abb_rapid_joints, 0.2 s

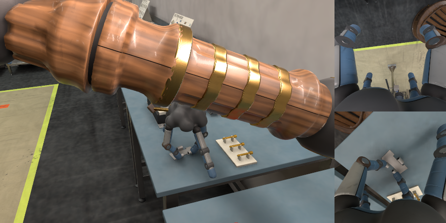R joints 55 70 -105 119 65 -87 93, 548 -194 20, -1 0 -100, 91 -42 -1, 36, tips 0 -28 178, 139 0 163, 0 27 178, -138 0 164. L joints -22 87 83 120 -91 -97 -8, 503 523 257, 0 0 -100, 0 -100 0, 195, tips 0 110 179, 110 0 179, 0 -110 179, -110 0 179. Torso joints 407. Base. Camera -27 -573 521, 70 55 -46, 60 -80 -4
T_ROB_R: MoveAbsJ [54.9,70.2,-105.1,119.2,65.5,-87.2,92.5], vmax, fine, tool0;
T_ROB_R: g_MoveTo 35.5;
T_ROB_R: Set_thumb [0.0,-28.0,177.8];
T_ROB_R: Set_index [138.8,0.0,163.2];
T_ROB_R: Set_middle [0.3,27.1,177.7];
T_ROB_R: Set_ring [-138.2,0.0,164.4];
T_ROB_L: MoveAbsJ [-22.0,87.2,83.0,119.6,-90.9,-97.4,-7.6], vmax, fine, tool0;
T_ROB_L: g_MoveTo 195.4;
T_ROB_L: Set_thumb [0.0,109.8,178.8];
T_ROB_L: Set_index [109.9,0.0,178.8];
T_ROB_L: Set_middle [0.0,-109.9,178.8];
T_ROB_L: Set_ring [-109.8,0.0,178.8];
Set_torso [406.9];
Set_base [0.0,0.0,0.0];

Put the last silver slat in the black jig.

T_ROB_R: MoveAbsJ [54.8,70.6,-105.0,119.4,65.9,-87.3,92.7], vmax, fine, tool0;
T_ROB_R: g_MoveTo 20.4;
T_ROB_R: Set_thumb [0.0,-6.7,166.1];
T_ROB_R: Set_index [131.0,0.0,168.5];
T_ROB_R: Set_middle [0.3,-0.8,160.9];
T_ROB_R: Set_ring [-130.1,0.0,170.4];
Set_base [0.1,0.1,0.0];
